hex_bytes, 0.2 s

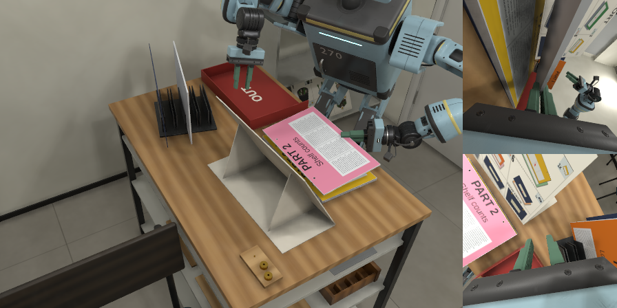R 33 795 1230, -12 95 -30, -97 -17 -16, 27. L 380 951 1158, -99 12 11, -12 -99 -6, 5. Base. Camera 1020, 0 66 75, 100 0 0

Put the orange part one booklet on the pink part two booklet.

6A79DF7868798357FEC0D80C7BC8098228057D5FFF800800800
